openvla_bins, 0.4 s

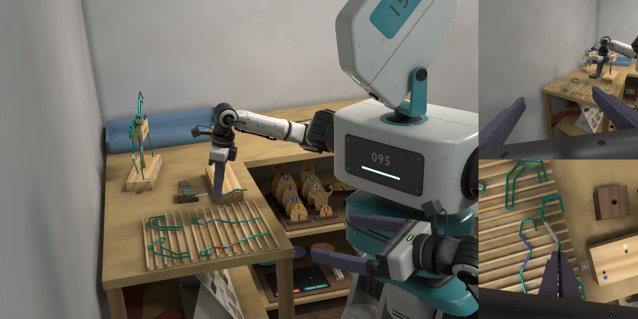R -68 103 1749, -10 90 42, 20 -40 89, 3. L 190 150 1075, -73 -5 68, 64 -40 66, 128. Base. Camera 1639, -7 -93 -37

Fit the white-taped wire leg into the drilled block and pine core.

114 109 121 146 111 179 0 128 128 128 128 128 128 255 128 128 128
